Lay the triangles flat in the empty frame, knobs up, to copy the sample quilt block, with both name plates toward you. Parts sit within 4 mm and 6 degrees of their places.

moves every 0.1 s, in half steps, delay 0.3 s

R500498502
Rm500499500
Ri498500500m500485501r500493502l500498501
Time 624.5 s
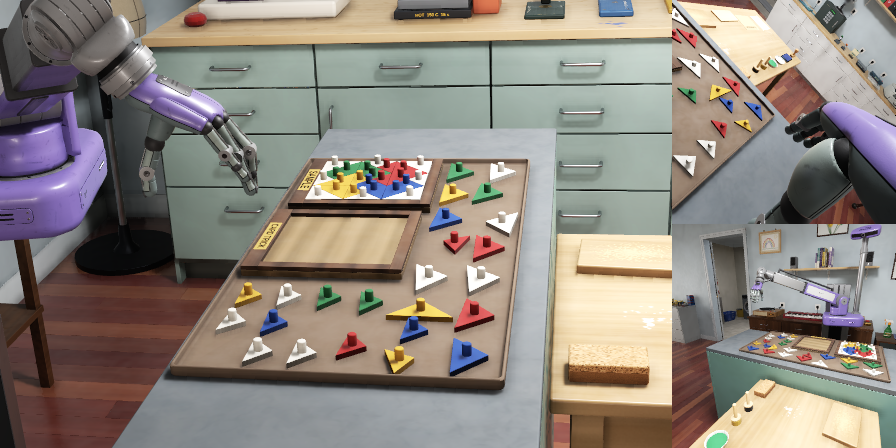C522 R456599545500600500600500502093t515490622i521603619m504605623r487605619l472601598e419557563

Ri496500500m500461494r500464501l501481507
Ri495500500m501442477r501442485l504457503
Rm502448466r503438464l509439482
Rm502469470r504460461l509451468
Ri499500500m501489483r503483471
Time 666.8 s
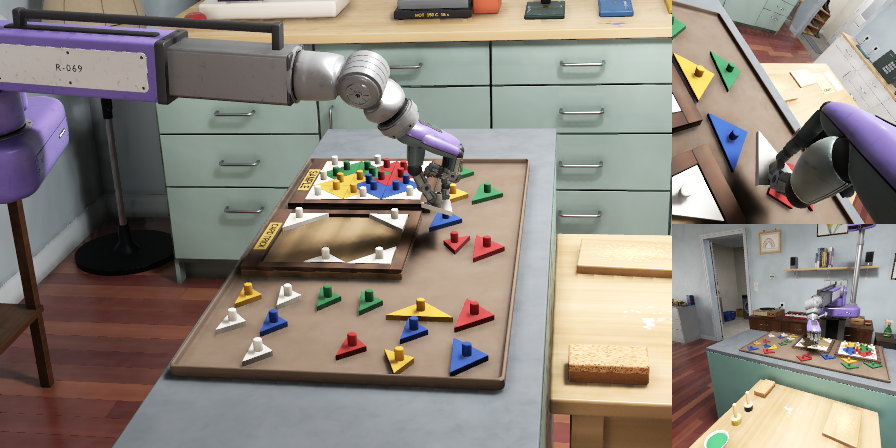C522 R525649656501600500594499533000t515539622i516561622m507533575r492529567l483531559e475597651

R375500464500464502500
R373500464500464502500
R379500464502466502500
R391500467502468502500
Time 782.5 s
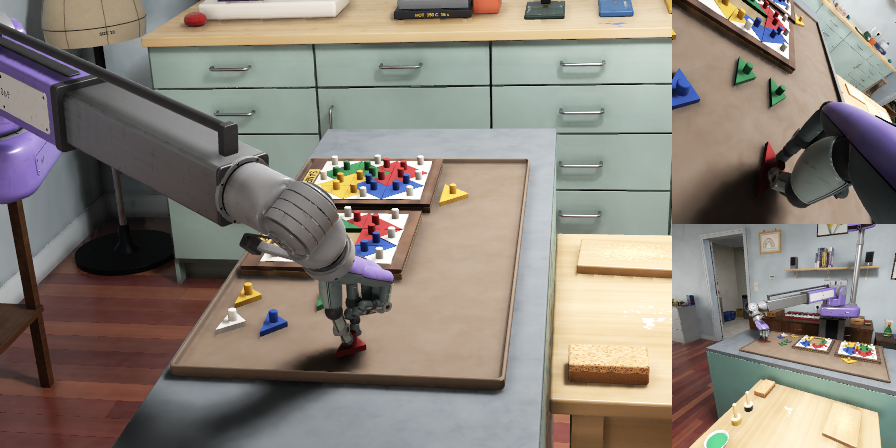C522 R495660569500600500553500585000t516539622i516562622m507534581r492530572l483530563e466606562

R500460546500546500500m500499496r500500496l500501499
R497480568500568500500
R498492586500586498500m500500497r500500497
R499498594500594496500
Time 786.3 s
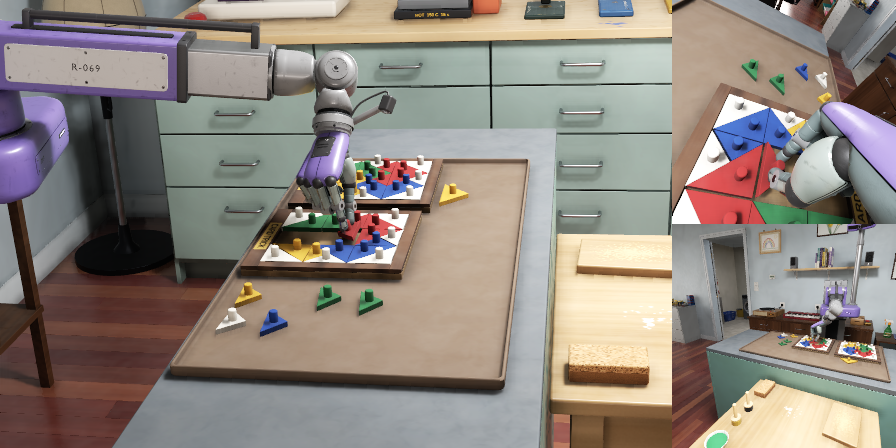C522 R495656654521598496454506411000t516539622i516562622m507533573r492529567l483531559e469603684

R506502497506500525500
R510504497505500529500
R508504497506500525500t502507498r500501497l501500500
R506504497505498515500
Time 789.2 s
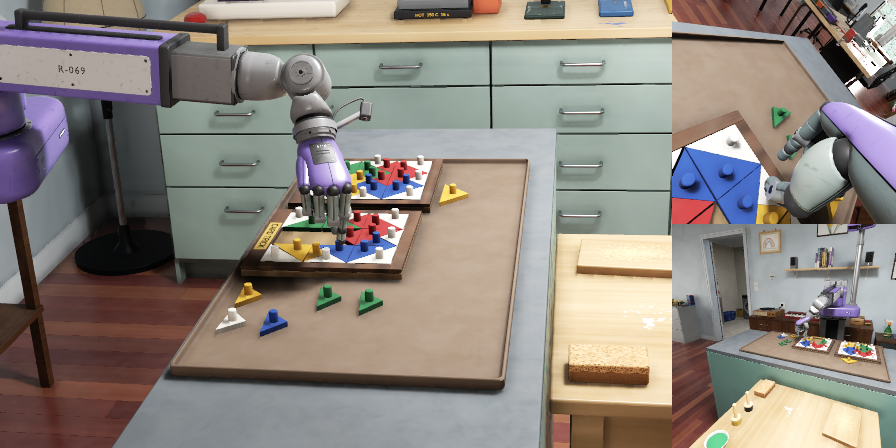C522 R491651626499600501535501406007t515529622i515566623m507536586r492531578l481533569e454598657

R487522443498454496500
R491524465500470498500
R496516483500486500500
hold
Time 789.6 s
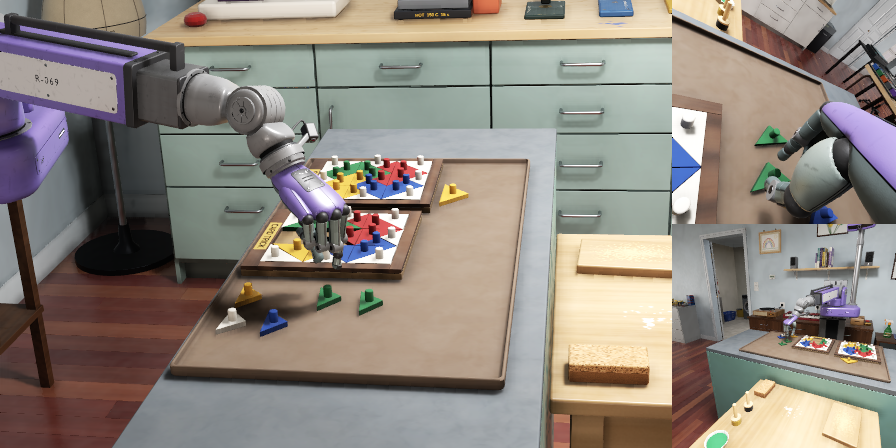C522 R488654608500600500575500434007t515529622i515566623m507536586r492532579l482532571e443601636

hold
R498500500
hold
hold
hold
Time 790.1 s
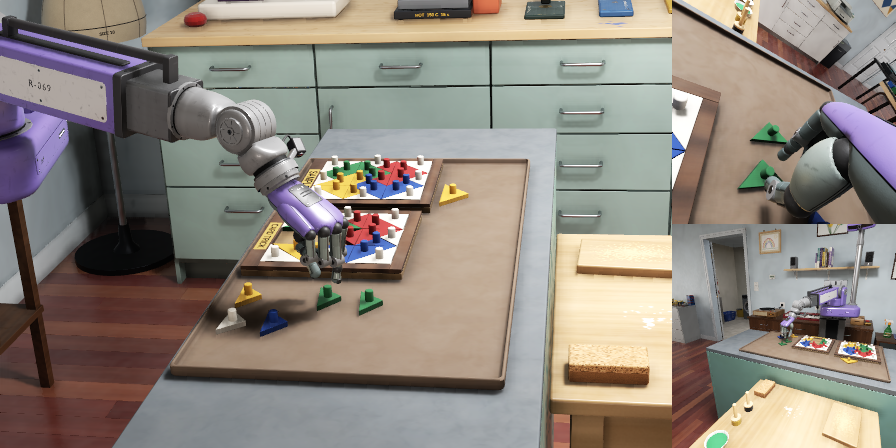C522 R487656606500600500579500439007t515529622i515566623m507536587r492532579l482532571e442603633

R500500502
R500500502500498500500
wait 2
R498512500t500501500i500498500
R498522502t500505500i501495499
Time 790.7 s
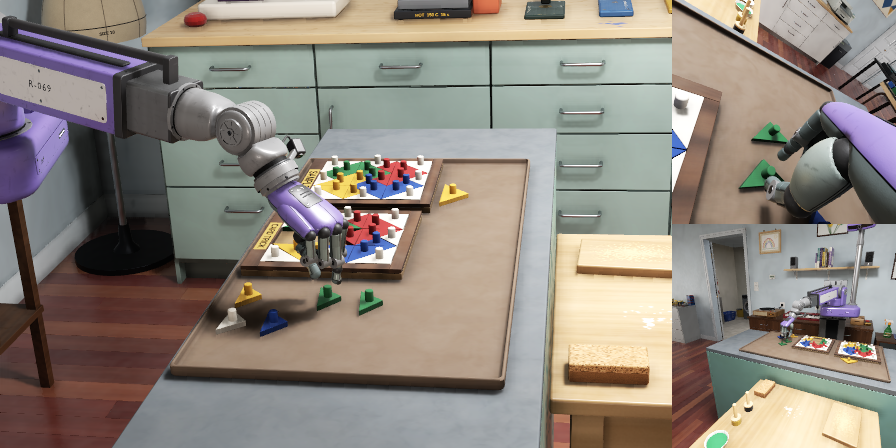C522 R487656606500600500580500440007t515529622i515566623m507536587r492532579l482532571e441603633

R500522502i501495499
R500514500t500504500
Rt500504500i500502500
R498500500i499504501
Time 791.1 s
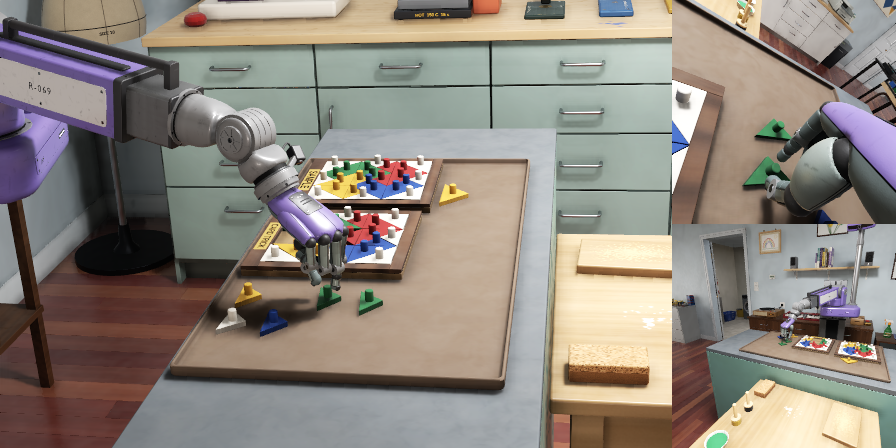C522 R487660607500600500580500439002t515532622i516562622m507536587r492532579l482532571e441606633

Rt500504500
Rt500504500
R500500500t500504500i500498500
R500502500t500504500i501496499
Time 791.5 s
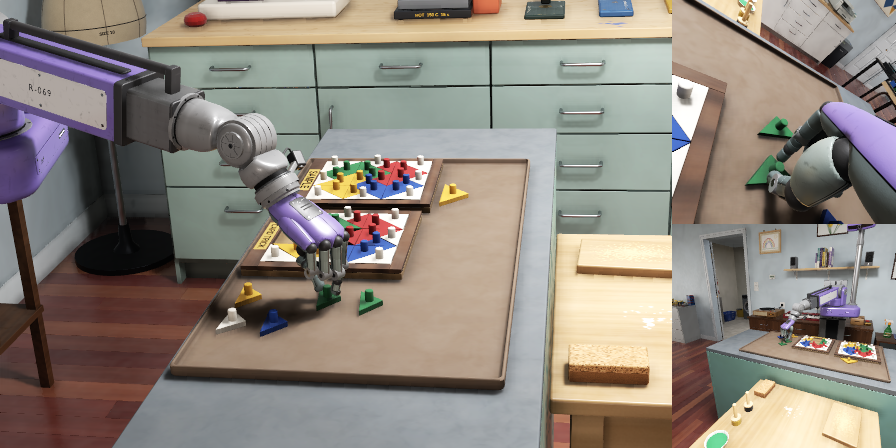C522 R487661607500600500580500439000t515536622i515565623m507536587r492532579l482532571e441607633

Rt500504500i501495499
Rt500501499i500499500
Rt500506497i500496499m500499498r500499497l500500499
Rt501508496i501494499m500498496r500499496l501499496
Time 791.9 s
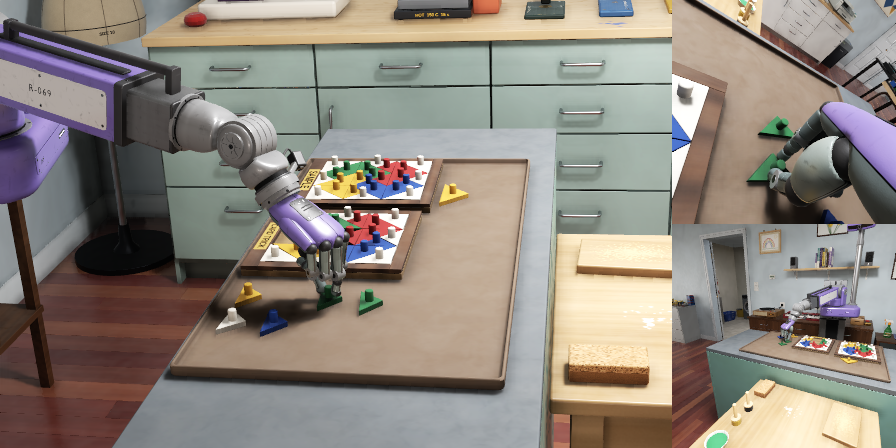C522 R487661607500600500580500439000t515539623i516563622m507536587r492532579l482532571e442607633

R498496500m500498496
R498486500i501494499m500498496r500499496l502499496
R498474502500502500500t500506498m500498496r500499496l501499496
R499460506500506500500m500498496r500499496
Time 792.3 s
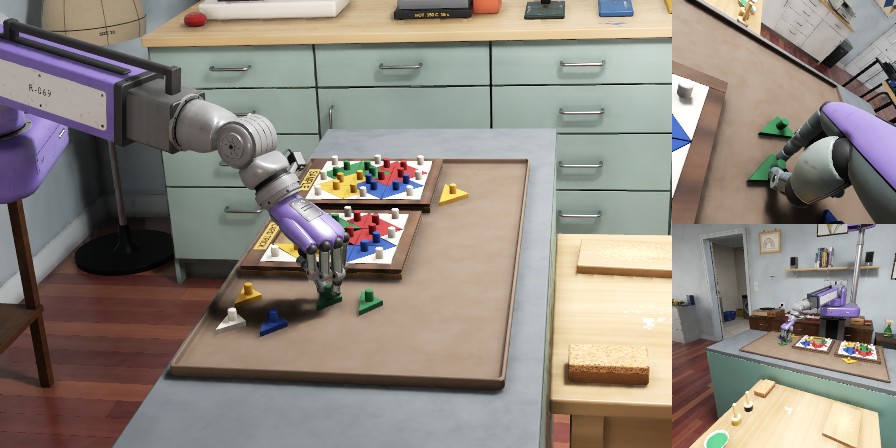C522 R487661607500600500580500439000t516540621i516563622m507535585r492531576l482532567e441607633

R501450514500512500500i501493499m500498496r500499496l501499496
R503454530500526500500t500507498m500499496r500499496l501500497
R505464553500546500500m500499496r500499496l501500497
R507480575500568500500t500508497m500499496r500499496
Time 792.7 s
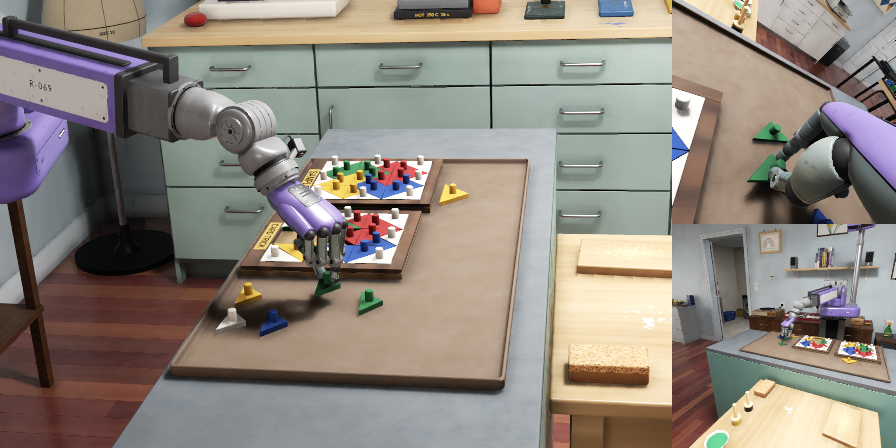C522 R487654608500600500577500436000t516539621i516562622m506534581r492530572l483530563e442601635

R509490595500586500500t501509497m500499496r500500496l500501499
R510496603500592500500m501499496
R512498606500596500500
R510500603502596502500t501508497m500500497r500500497
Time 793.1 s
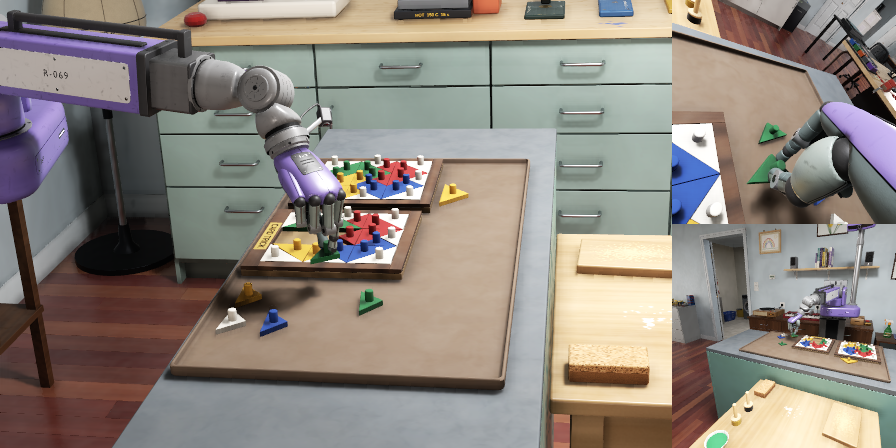C522 R488649623501600500540500409000t515539622i516562622m506533577r492529568l483531559e450597654

R510500603502594502500
R509500593502584502500
R506500579502570502500
R505506557504552502500
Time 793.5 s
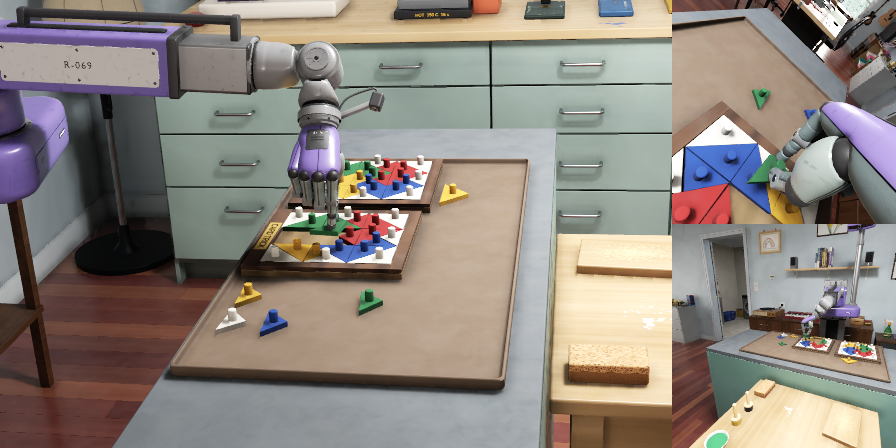C522 R490648645502600500472500404000t515539622i516562622m507533574r492529566l483531559e469597676

R504512539504536502500
R502528520504520502500
R499538510502510502500
R498526502
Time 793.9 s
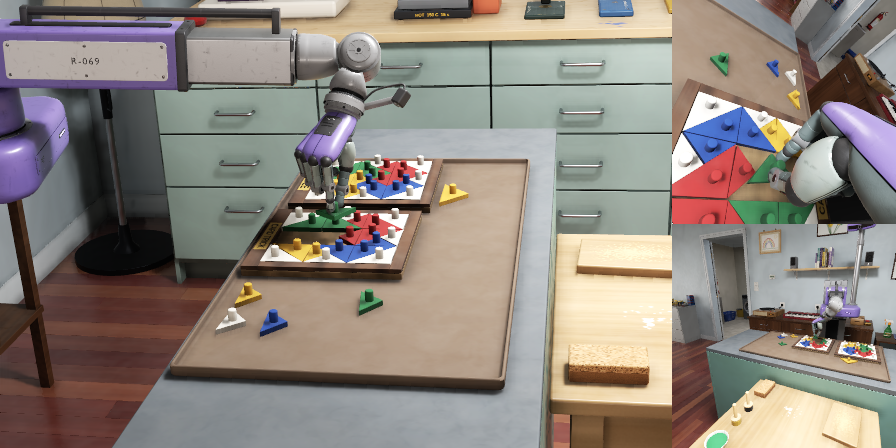C522 R492650658501600499436500423000t515539622i516562622m507533573r492529566l483531559e481598683

hold
hold
hold
hold
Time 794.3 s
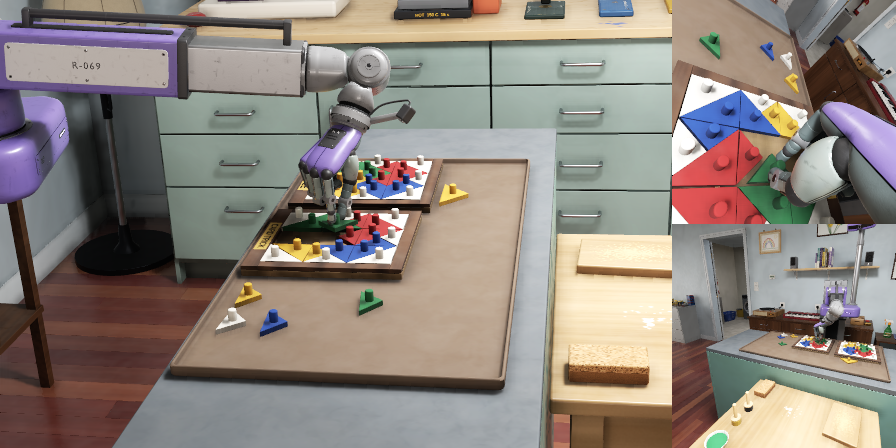C522 R492655659500600500433500426000t515539622i516562622m507533573r492529566l483531559e482602684

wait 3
R498500498500506500500
R498502498500510500500
R498506500
R498508500
R500510500
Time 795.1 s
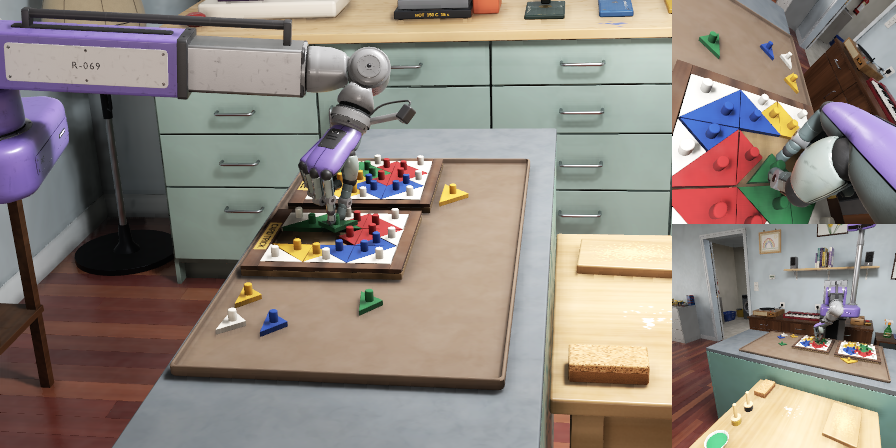C522 R492655659500600500431500428000t515539622i516562622m507533573r492529566l483531559e483603683

R500508498
R504504498t502508497i500495499m500500499r499501498
R510502499
R508502499
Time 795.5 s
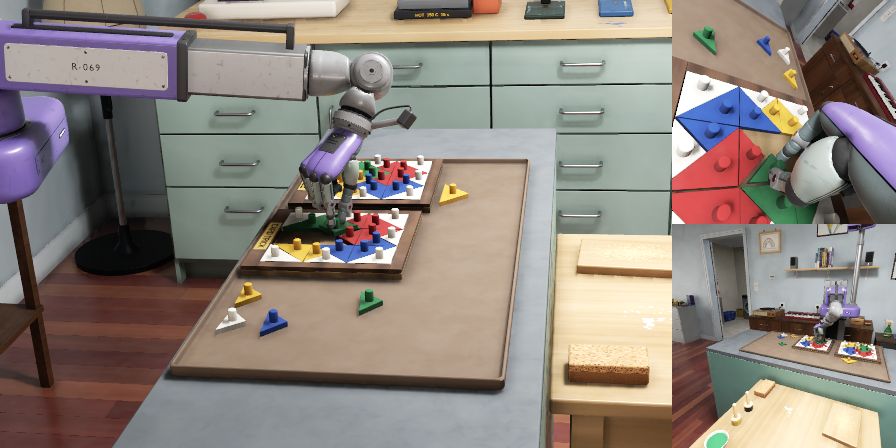C522 R492657659500600500430500429000t515539622i516562622m507533573r492529566l483531559e483605683

R502502500
hold
hold
hold
